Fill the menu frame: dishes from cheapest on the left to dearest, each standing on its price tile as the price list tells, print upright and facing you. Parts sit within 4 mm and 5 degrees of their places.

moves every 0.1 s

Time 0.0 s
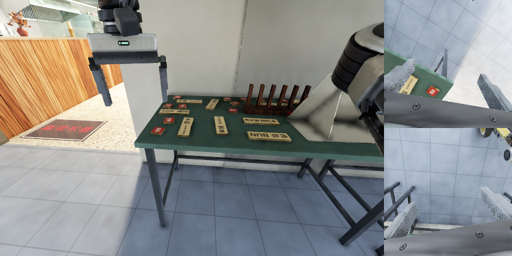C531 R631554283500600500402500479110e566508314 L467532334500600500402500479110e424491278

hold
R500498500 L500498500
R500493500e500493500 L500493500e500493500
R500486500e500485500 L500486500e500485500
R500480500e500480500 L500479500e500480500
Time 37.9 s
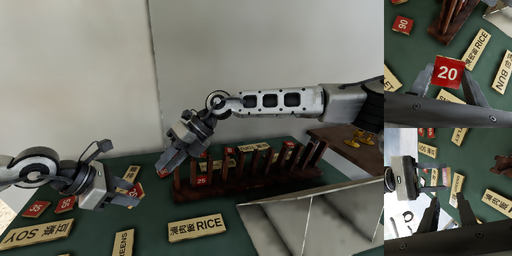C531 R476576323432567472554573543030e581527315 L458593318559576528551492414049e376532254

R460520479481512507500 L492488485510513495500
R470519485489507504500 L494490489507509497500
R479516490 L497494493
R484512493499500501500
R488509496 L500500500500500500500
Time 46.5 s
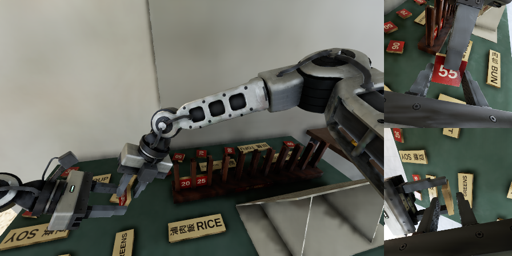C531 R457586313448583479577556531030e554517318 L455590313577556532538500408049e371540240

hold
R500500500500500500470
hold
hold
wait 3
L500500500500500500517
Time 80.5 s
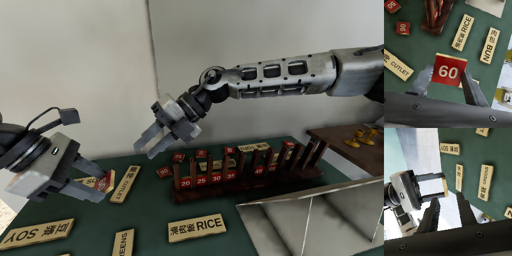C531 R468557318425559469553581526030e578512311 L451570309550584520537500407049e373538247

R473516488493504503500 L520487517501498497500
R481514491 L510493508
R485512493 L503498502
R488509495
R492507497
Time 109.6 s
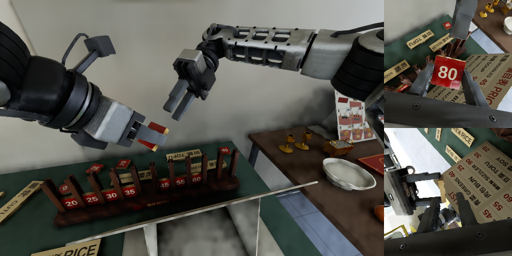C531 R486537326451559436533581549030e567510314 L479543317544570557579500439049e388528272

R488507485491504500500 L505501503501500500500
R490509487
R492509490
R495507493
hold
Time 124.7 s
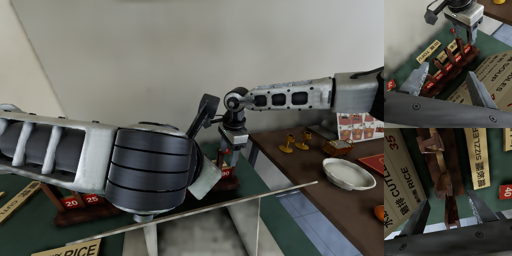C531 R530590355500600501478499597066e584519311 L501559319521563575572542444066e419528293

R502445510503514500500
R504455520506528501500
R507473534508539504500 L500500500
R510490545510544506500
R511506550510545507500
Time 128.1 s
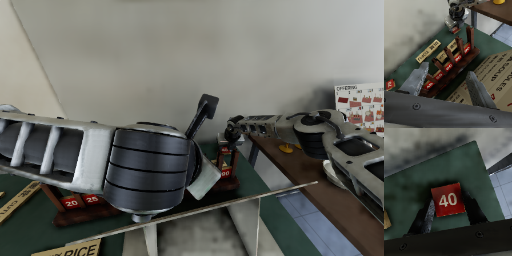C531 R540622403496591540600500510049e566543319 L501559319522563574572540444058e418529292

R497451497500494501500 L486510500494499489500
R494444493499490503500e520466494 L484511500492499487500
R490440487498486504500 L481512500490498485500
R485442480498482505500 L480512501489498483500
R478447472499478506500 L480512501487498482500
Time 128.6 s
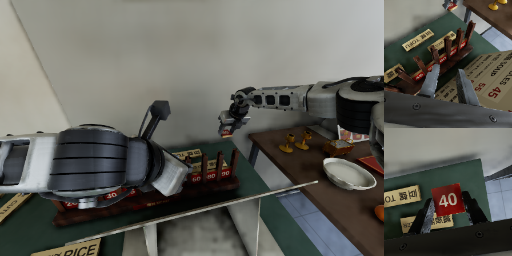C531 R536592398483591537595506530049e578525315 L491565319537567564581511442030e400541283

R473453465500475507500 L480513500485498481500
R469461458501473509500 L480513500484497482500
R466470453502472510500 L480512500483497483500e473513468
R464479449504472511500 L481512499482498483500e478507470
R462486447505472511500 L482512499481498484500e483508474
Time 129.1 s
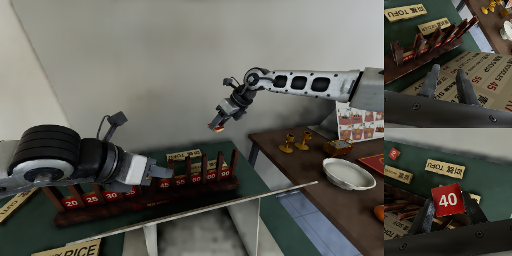C531 R519572374453585525567517572049e592521307 L480572319558568545579466450030e384550266

R461495446506473512500 L483511499480497485500
R461501446507475512500 L483510499480497485500
R462507446508477512500 L485511499479498486500
R462511446509478513500e507514497 L487510499478498487500
R463517447509480513500 L490509498479499489500
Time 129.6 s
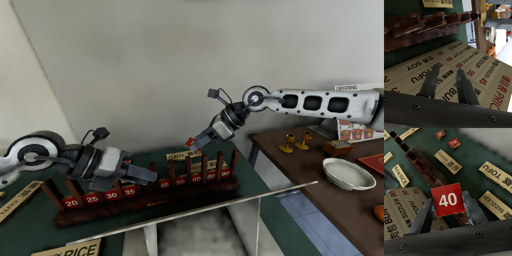C531 R498573345428569508524513596049e599528304 L472578318575563522567430475030e380555257

R465521448509483512500 L492509498480499491500
R468524452508486510500 L496508498482499493500
R471525458507488509500 L500506499485500494500
R477522467505491507500 L503505499489500496500
R485517476503495505500 L506506499493500498500
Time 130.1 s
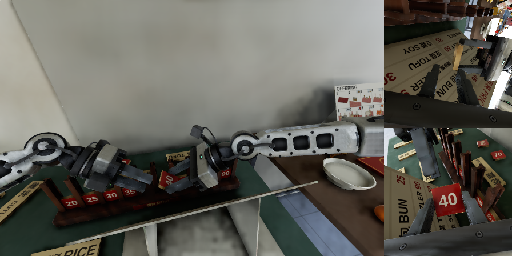C531 R481586321416555498498501600049e596537307 L470582318582556505556417500030e381559258

R493509487 L510508500
R498503496 L514509500499500500500
L512508500
R500500500 L509506500
L505503500
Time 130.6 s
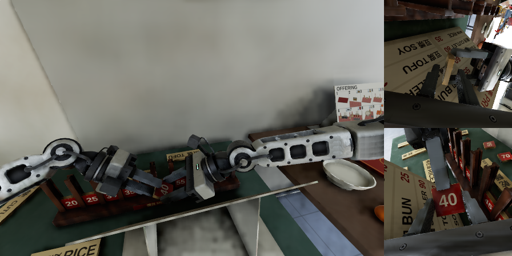C531 R480588318415553497496500600049e594537308 L476586318583556503556417502030e384562261

hold
hold
L500500500500500500470
hold
hold
hold
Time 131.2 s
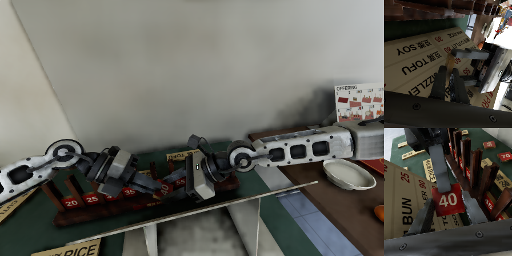C531 R480588318415553497496500600049e594537308 L476586318583556503556417502009e384562261

hold
hold
R500500500500499500517
hold
R500500500500500500500
hold
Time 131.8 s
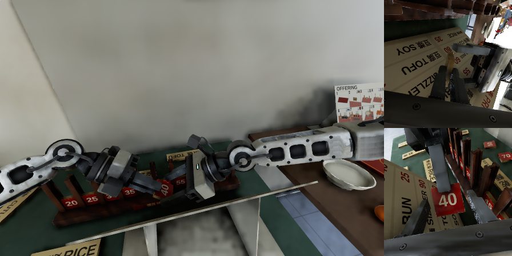C531 R480588318415553496496500600066e594538308 L476586318583556503556417502009e384562261

R504492500 L497505500
R511479501501500499500 L492512500
R516464504501500496500 L490510500502501502500
R516451509502499491500 L491498501506504505500
R518450520503498484500e500464496 L493486504509507509500
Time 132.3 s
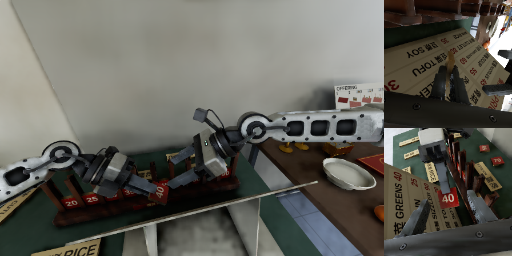C531 R487570321421561497495498600066e599531304 L472588318580560503560420495009e383562260

R523456532504498478500 L493480506512510512500
R527469543505498474500 L493477509514513515500
R529485552505497472500 L492475512515516517500
R529503557505496471500 L492475514515519518500
R528519558504496470500 L492476515515521518500
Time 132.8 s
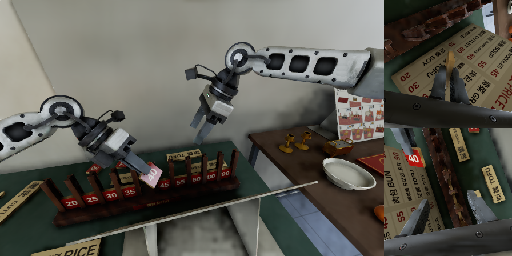C531 R501561347460591501487493599066e588516308 L468575324559581502573448456009e387550270

R526533554504496472500e456494519 L491478515514522519500
R524544548504496474500e457501517 L491480515512523519500
R521548541503497477500 L492482516511524519500
R516550533502498481500 L491485516510525519500
R513552526502498484500 L491490516507525519500
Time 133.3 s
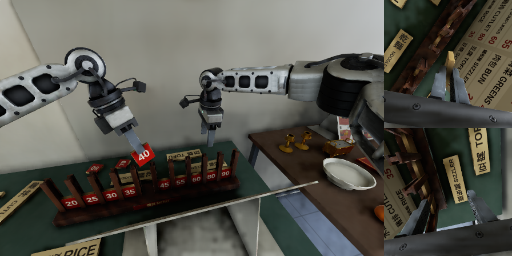C531 R512585369500600503479497598066e566518317 L463565333527596501555485418009e399535282

R510555521502498486500 L492497515505526519500
R508558517501498488500 L493505512504524518500
R506559512501498490500 L494513509502520515500
R504553507501498492500 L496518506501514510500
R503543503501499495500 L497518504501507505500
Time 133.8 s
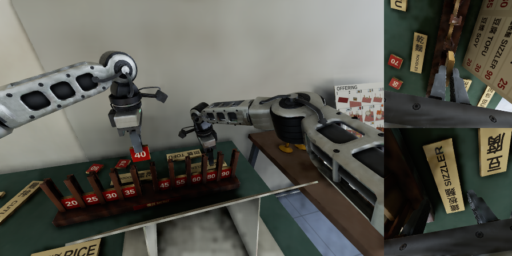C531 R516614376519598504475501597066e551535321 L460570338501600500524500403009e409531289

R501527501501499497500 L498513503
R500512501 L500506501
R500503500501500500500
R500500500
L500500500
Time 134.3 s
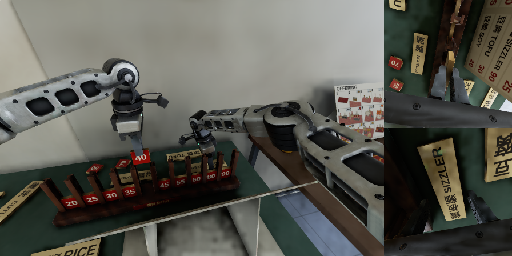C531 R516618376520598505475500597066e548540321 L460573338500600500523500403009e409532289

R499501500 L500502500
R498504501 L499505501499500500500
R498507501 L499508501
R499508501 L500510500
R501509500 L500513500
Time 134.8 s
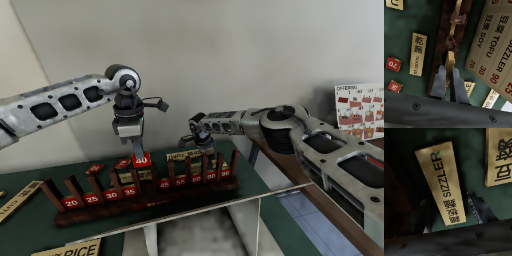C531 R516621376520598505475500597066e547542321 L460577339500600500523500403009e409534289

R501509500 L500518500
R500508500 L500528500
R499506500 L500539500
R500504500 L501546500
L500547500
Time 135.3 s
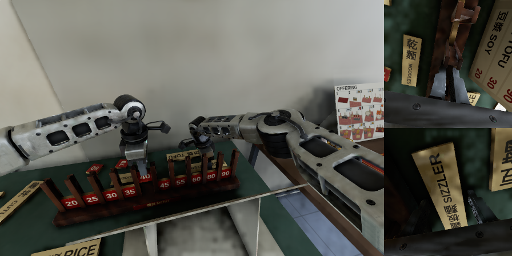C531 R516625376520598505475500597066e546544321 L460596339500600499523499403009e408542288

L500540500
L500529500
L500517500
hold
L500501500
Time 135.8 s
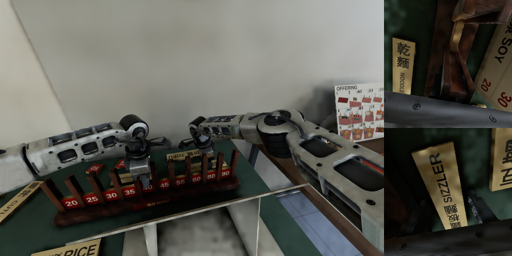C531 R516625376520598505475500597066e546544321 L460607339500600500523500403009e409549288

hold
hold
R500500500500500500470 L500500500500500500521
hold
hold
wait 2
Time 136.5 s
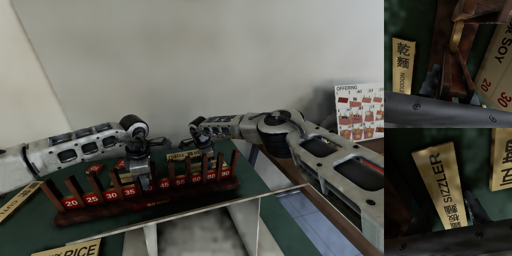C531 R516625376520598505475500597049e546544321 L460607339500600500523500403030e409549288

hold
hold
hold
R499483500500501500500 L500488500
R499464500500503501500 L500475500
R499448499499508504500 L500463500
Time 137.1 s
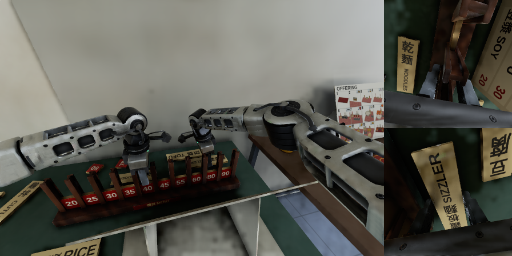C531 R515614376519598505479499598049e548539321 L460600339500600500523500403030e408546288

R498441496498513506500 L500458500
R496437494498517507500e514464497 L500453500500499500500
R494437491497520508500e512466495 L501451499500496499500
R493440489496523509500e511472495 L501450498501491498500
R492445488494525510500e509477495 L501451496502486496500
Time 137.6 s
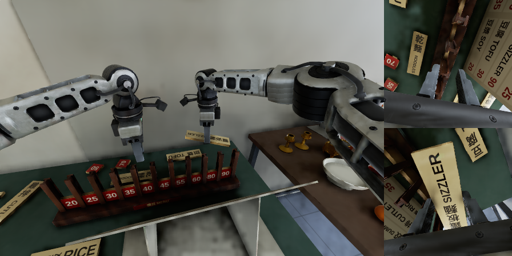C531 R512581372503600495515504599049e556521319 L460573338502600501532500405030e408534288

R489447484492530510500 L502451493502482494500
R487447480489534511500 L502453490502478493500
R485450476486537511500 L503455487502475493500e491478491
R484455474483540510500 L504457484501473492500
R482462472479541509500 L504459482500471490500
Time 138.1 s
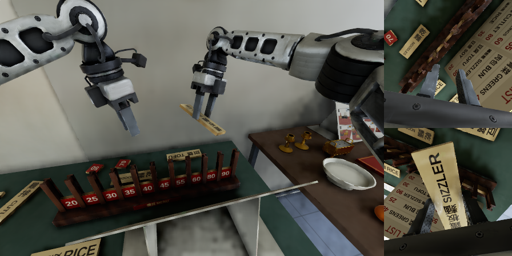C531 R505554359475594478571534562049e562512316 L462548331515599509571496430030e403523284

R481468470476541508500 L504463481500469488500
R480473468473540506500 L504466480499468487500
R479478467469539505500e521495493 L505468479497468486500
R478483466466537503500 L505471478496467485500
R478488465464534502500 L505474478495467484500
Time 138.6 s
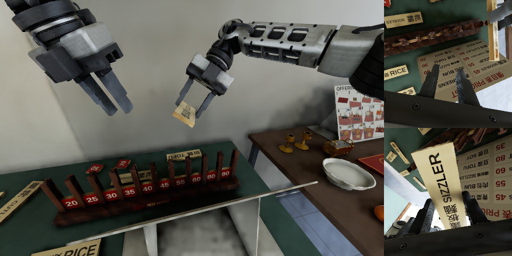C531 R493542341444573460583551476049e573509312 L464530320531593520594472483030e396517276

R478493464463531501500 L505477478493467483500
R479498464462528500500 L505480479492468483500
R479504464463524499500 L505486483492471484500
R480507466465519498500 L505491488493475485500
R484509472472514498500 L505497494494481488500
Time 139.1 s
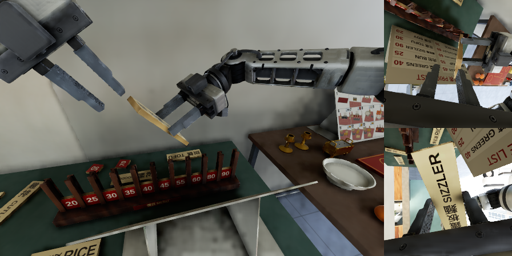C531 R482542322424543451558511420049e584513310 L467522310545584529576447536030e388515268

R488510479481509499500e505505499 L505503499495488492500
R494507489490504500500 L508513504497494496500
L512521507
L515526510
L516528510
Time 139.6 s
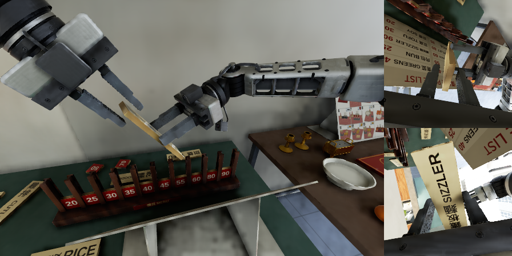C531 R480544318422537450554500416049e585515310 L473532314547583530570444544030e388518269

L513522508
L508515505
L504507502
hold
L500500500
hold
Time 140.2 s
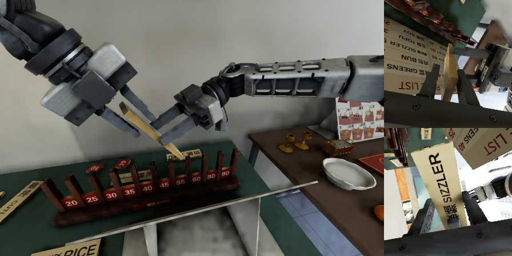C531 R480544318422537450554500416049e585515310 L476537316547583530570444544030e390521272

L500500500500500500470
hold
hold
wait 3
R500500500500501499517
hold
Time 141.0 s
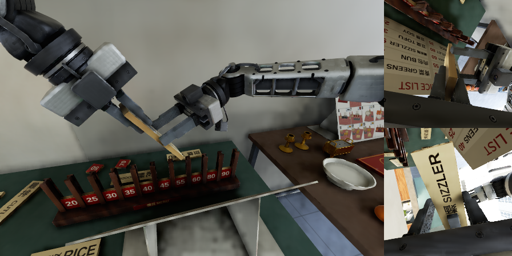C531 R480544318422537450554500416049e585515309 L476537316548583530570444544010e390521272

R500500500500500500500
hold
hold
hold
hold
hold
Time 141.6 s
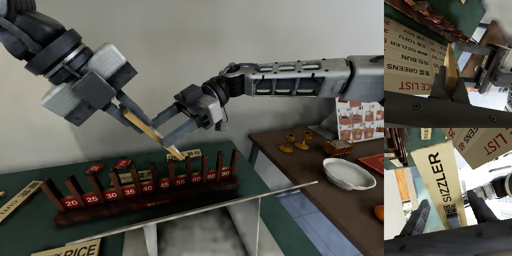C531 R480544318422537450554500416066e585515310 L476537316547583530570444544010e390521272

R502498501 L495502497
R505496503 L486506491
R507494505 L483493490
R509493506 L489468495e498484492
R510492506 L496451499
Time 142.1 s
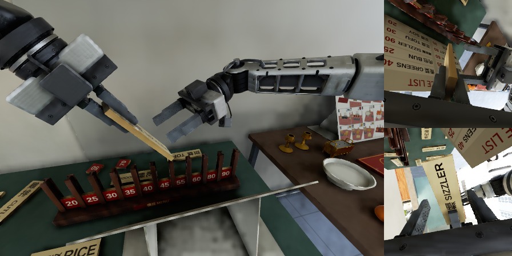C531 R483541320422537450554500416066e587514309 L471532313547583530570444544010e387519268

R510492505 L499448500
R507493503 L499455501
R505494501 L499465500
R504495500 L499478500
L500491500
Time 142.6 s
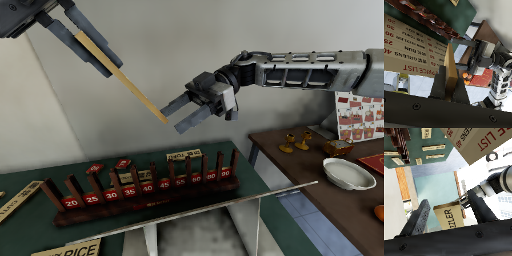C531 R486538321422537450554500416066e588514307 L470511312547583530570445544010e393508269

hold
hold
hold
hold
B495500500
B483500500
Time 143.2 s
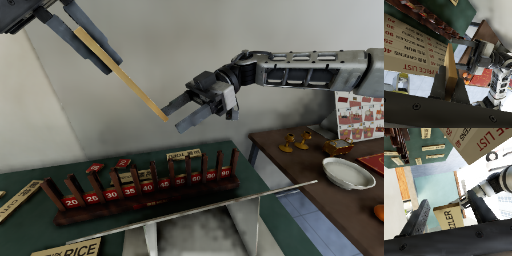C531 R486538321422537450554500416066e589513307 L470511313547583529570444544010e393508270

B469500500
B460500500
B462500500
B475500500
B491500499
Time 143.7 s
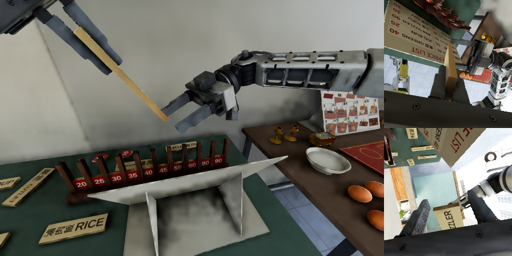C531 R486537321422537450554500416066e588514308 L470510313547583530570444544010e393508270

B501500493
B503500484
B501500474
L501499499 B500500465
R501500500 B500500457
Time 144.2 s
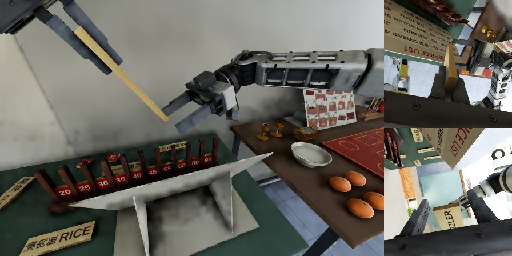C531 R486538321422537450554500416066e587514309 L470510313547583530570444544010e392508268

B500500449
B499500442
R501500500 B499500436
L501500500 B500500431
B500500427
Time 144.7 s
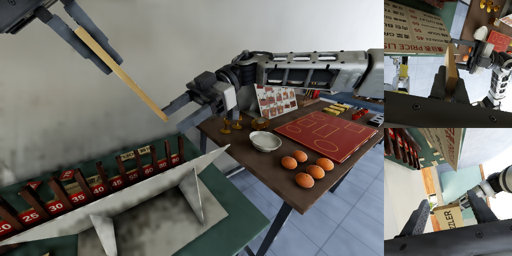C531 R487538321422537450553500416066e586514309 L470510313547583530570444544010e392508266

B500500423
B500500421
B500500420
B500500420
B500500422
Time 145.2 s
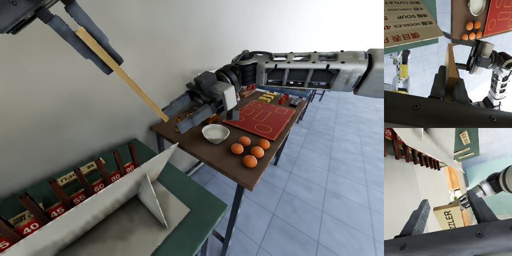C531 R487538321422537450553500415066e586514310 L470510313547583530570444544010e392508266

B500500424
B500500428
B500500432
B500500438
B500500444
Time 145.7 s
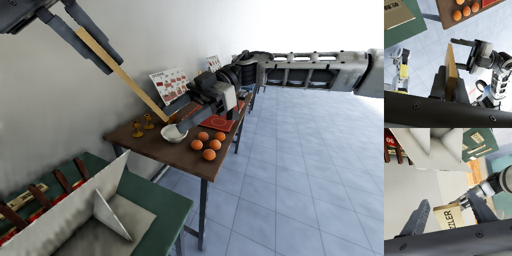C531 R487538321422537450553500416066e587514309 L470510313547583530570444544010e392508267

B500500452
B500500460
B500500469
R499500500 L499499500 B500500477
B500500486
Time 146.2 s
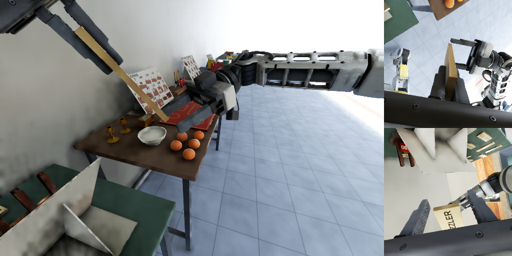C531 R487538321422537450554500416066e588514307 L470510313547583530570444544010e393508269

R499500499 L499500499
L499500499
hold
hold
L484506502500502502500
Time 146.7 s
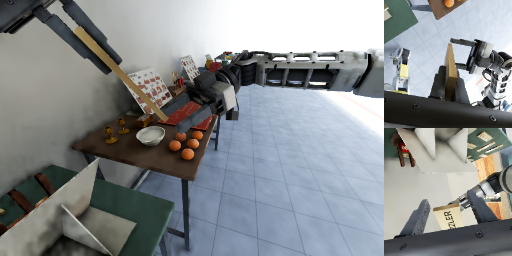C531 R486538321422537450554500416066e589514307 L469510313547583530571445544010e393508269

L466512504501505505500
L451515506501509509500
L442514507501512512500
L436512507500515514500e487507486
L433511506499517515500e489496481
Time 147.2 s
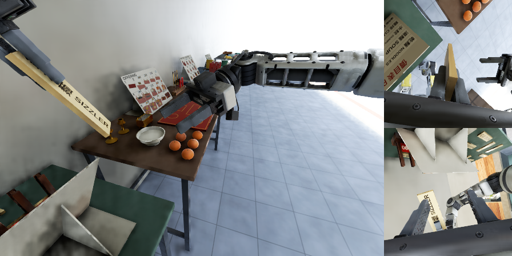C531 R486538321422537450554500416066e589514307 L439518316535591521588460526010e385514263

L433511506499518516500e492487479
L434512506499519516500e495484480
L435516507498520516500e498485484
L436521507497521515500e500487488
L441530506496520514500e498497493
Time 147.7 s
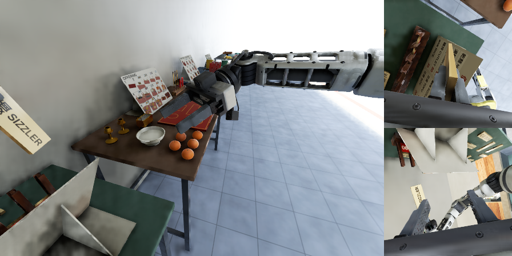C531 R486538321422537450554500416066e589514307 L404527319514599508599487491010e382508254

L447539506496518513500e495508498
L457547506496515510500e493515500
L469549506496512508500e494515500
L481542504498507505500e494515499
L490531502499503502500e495512498
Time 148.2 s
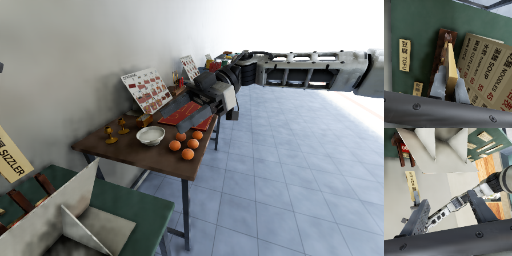C531 R486538321422537450554500416066e589514307 L386551322500600500595499470010e379514253

L495517501500501501500
hold
hold
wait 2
L500503500
L500506500
